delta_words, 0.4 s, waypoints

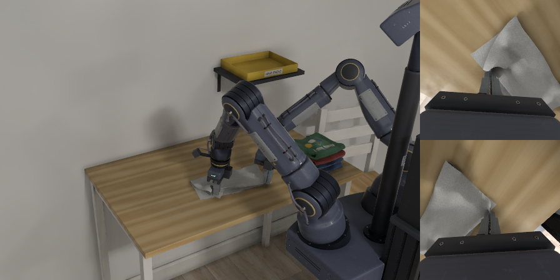R 233 961 1504, -6 99 9, 93 8 -35, 2. L 41 960 1427, -6 99 9, 36 -7 93, 2. Base. Camera 985, 1 47 88, 100 -2 0

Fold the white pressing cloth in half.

R right 4 near 1 tipaway 0 open 15 L left 2 near 4 tipaway 0 open 10
